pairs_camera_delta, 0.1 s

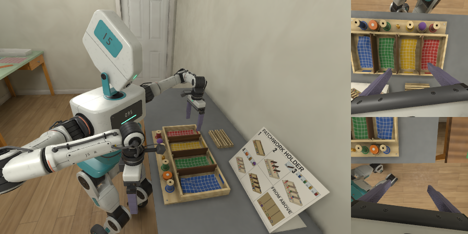R -140 268 643, -7 84 54, 6 54 -84, 128. L 106 34 1084, -7 84 53, -39 -52 76, 125. Base. Camera 803, 7 -84 -53

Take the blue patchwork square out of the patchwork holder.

R: position x=+15 y=+0 z=+16 rotation rx=+0.0 ry=-0.4 rz=-0.2 grip=-11 | L: position x=+9 y=+18 z=-15 rotation rx=-0.1 ry=+0.8 rz=+0.5 grip=-8 | base forward=+0 left=+0 turn_left=+0.0
